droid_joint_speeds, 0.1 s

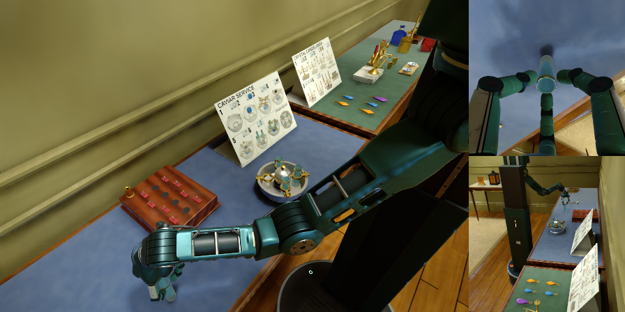R joints 32 38 63 -26 -70 -138, 527 -334 100, 0 0 -100, -31 95 0, 31, tips 0 -24 152, 21 12 153, -21 12 152. Torso joints 709. Base. Camera 565 30 788, -49 -58 -66, -74 67 -4

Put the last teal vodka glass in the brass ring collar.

[0.00, 0.01, -0.05, -0.01, 0.04, 0.03, 0.84, 0.000, 0.020, 0.000, -0.020, -0.022, 0.000, 0.020, -0.012, 0.000, 0.000, 0.000, 0.000, 0.00]
